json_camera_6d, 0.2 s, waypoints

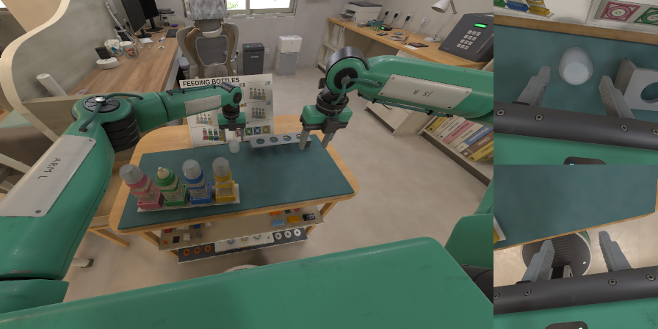R 203 -63 502, 0 64 77, 100 -7 6, 61. L -61 -119 752, 1 64 76, 99 -8 6, 67. Base. Camera 1283, 0 -64 -76
{"right": {"position": [0.203, -0.063, 0.502], "rotation": [-0.097, -0.768, 0.633, 0.995, -0.075, 0.062], "gripper": 0.061}, "left": {"position": [-0.061, -0.119, 0.752], "rotation": [-0.106, -0.760, 0.641, 0.994, -0.084, 0.064], "gripper": 0.067}, "base": [0.000, 0.000, 0.000]}

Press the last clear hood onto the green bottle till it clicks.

{"right": {"position": [0.203, -0.063, 0.503], "rotation": [-0.096, -0.767, 0.634, 0.995, -0.073, 0.062], "gripper": 0.061}, "left": {"position": [-0.061, -0.099, 0.776], "rotation": [-0.106, -0.759, 0.642, 0.994, -0.085, 0.065], "gripper": 0.067}, "base": [0.000, 0.000, 0.000]}
